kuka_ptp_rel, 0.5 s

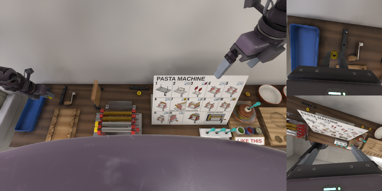R joints 156 58 -137 126 -83 32 126, 376 -276 438, 0 0 -100, 34 -94 0, 110. L joints 73 63 -120 58 -34 20 97, 476 541 59, 18 -10 -98, -1 -99 10, 24. Torso joints 927. Base. Head 0 63. Camera 119 1 767, 45 0 -89, 0 -100 0

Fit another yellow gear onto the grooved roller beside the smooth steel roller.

L: PTP_REL {A1 -4.06, A2 5.62, A3 5.29, A4 3.56, A5 1.21, A6 17.23, A7 0.45}
L: GRIP(0.0)
